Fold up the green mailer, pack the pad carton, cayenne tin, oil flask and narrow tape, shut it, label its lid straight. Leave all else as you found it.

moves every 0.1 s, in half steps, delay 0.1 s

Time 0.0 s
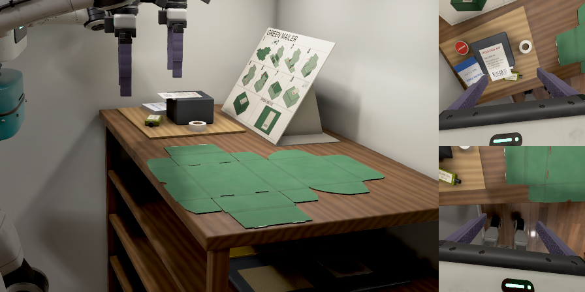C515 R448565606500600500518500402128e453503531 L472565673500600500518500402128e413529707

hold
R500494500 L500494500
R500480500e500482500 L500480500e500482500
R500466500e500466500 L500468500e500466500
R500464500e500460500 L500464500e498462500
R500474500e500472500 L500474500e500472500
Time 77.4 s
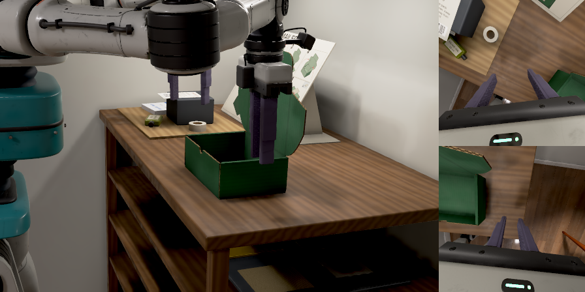C515 R522576511501600501532500405030e490516443 L483575634504600504589499454081e414518668

L472504603500466502500
L472504603500466500506
L474504603498466500500
L474504603498466500507
L474504603500464500500
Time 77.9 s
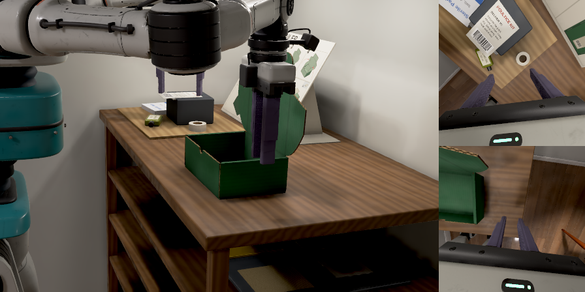C515 R522576510501600500532500405030e490516442 L476576662502600503599499485100e400518672

L474504603500464500506
L474504601500466502500
L474504601500466502506
L474502603500466500500
L474502603500466500509
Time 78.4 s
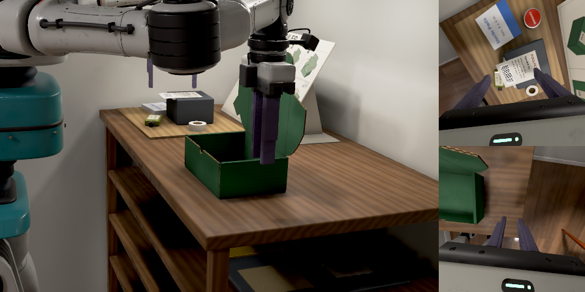C515 R522576510501600500532500405030e490516442 L469577690500600502598500518112e396518673

L474504601500466500500e510492499
L475504595500468500500
L482502580502474500500
L490502559502480500500
L495500531
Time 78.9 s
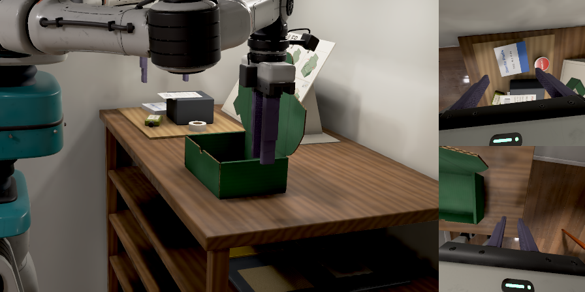C515 R522576510501600500532500405030e490515442 L462578715499600500589501545121e402517672

hold
hold
hold
hold
hold
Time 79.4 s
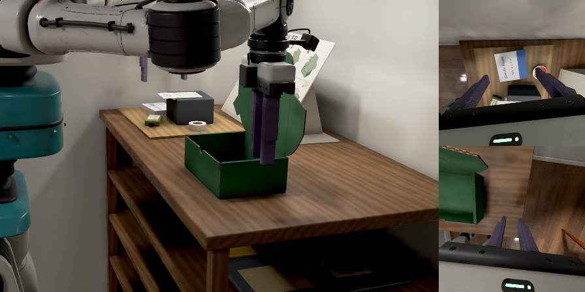C515 R522576510501600500532500405030e490515442 L462578717499600501588500547121e402517672

L500500500
R500500498
hold
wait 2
L500522504
L499550506
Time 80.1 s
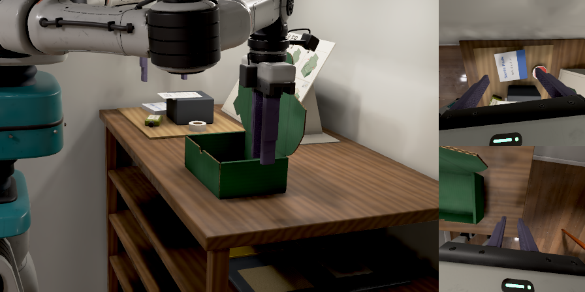C515 R522576510501600500532500405030e490515442 L462579717499600501588500548121e402518672

L498578504
L498590502
L498578500
L500554500
L500526502
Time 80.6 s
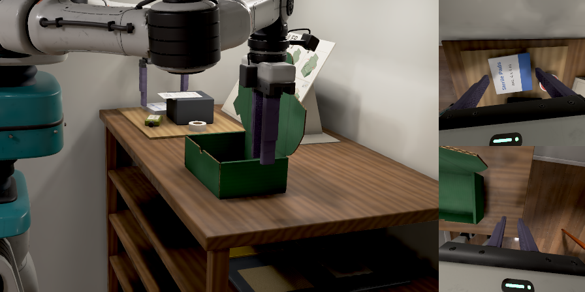C515 R522576510501600500532500405030e490515442 L461599718499600501588500547121e403525671

hold
L500500500
L500500500500500500482
hold
hold
hold
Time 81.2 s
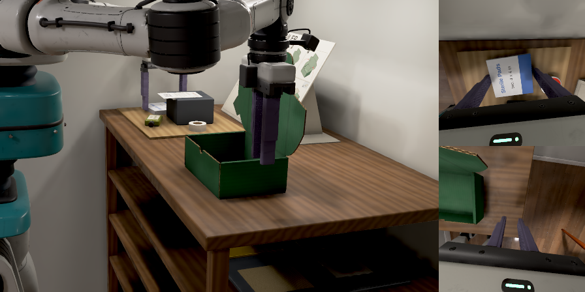C515 R522576510501600500532500405030e490515442 L461600718499600501588500547104e403525671

hold
hold
L500500498500500500497
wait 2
L500500502500500500497
hold
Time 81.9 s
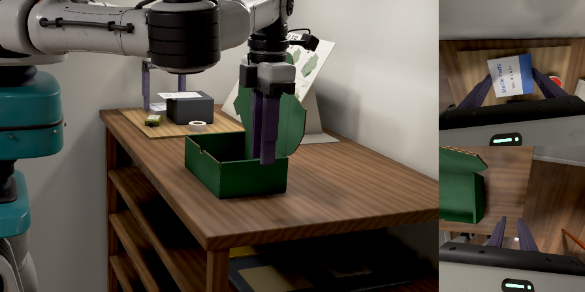C515 R522576510501600500532500405030e490515442 L461600718499600501588500547103e403525671

hold
hold
L500464498
L500428498
L500404500
L504400496500502500500
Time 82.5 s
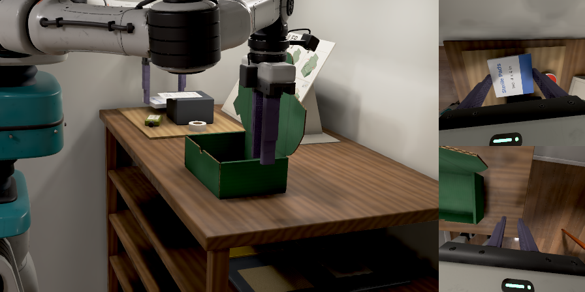C515 R522576510501600500532500405030e490515442 L461590718499600501588500547103e402521672

L506410479500506502500
L510430459500514502500
L516462434500522500500
L522488413498528500500
L524502401498534502500
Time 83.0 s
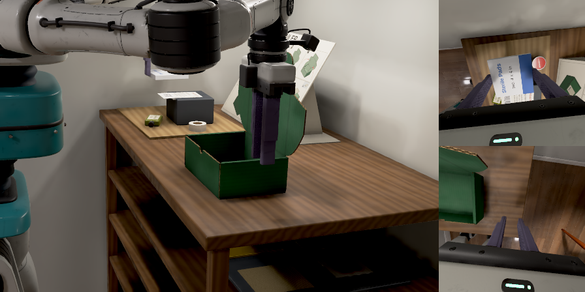C515 R522576510501600500532500405030e490515442 L464572707499600502593500536103e398516673

L526504397498536500500
Re498500500 L526506393498536500500e498498500
L526506393498536500500
L528504393498536500500
L528504395496536500500
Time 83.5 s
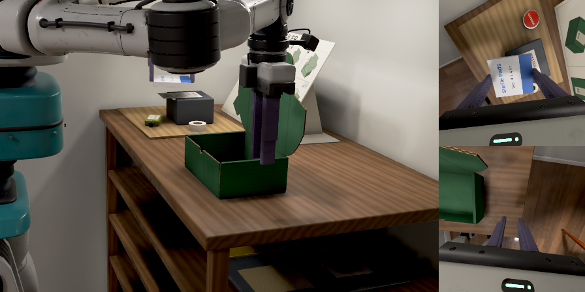C515 R522576510501600500532500405030e490515442 L471573679499600502600500503103e398517673

L526504395496536502500
L526504395498534502500
L528504393498534500500
L526504395498536500500
L526504395498536500500e553498483
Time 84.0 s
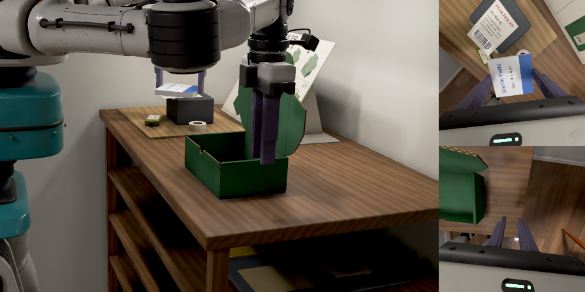C515 R522576510501600500532500405030e490515442 L479574650499600501595501470103e410518670

L526504395498536500500e558496476
L526504395498536500500e562498472
L528504395500536500500
L532504396500534500500
L534504398498534500500
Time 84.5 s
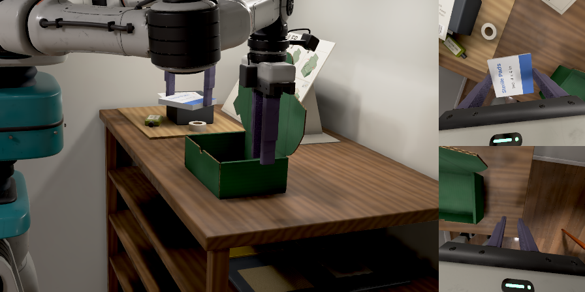C515 R522576510501600500532500405030e490515442 L486575621499600502579502439103e427517661

L536506398498536500500
L540506400498536500500
L542506401498536500500
L542508401498536498500
L542508399500534498500
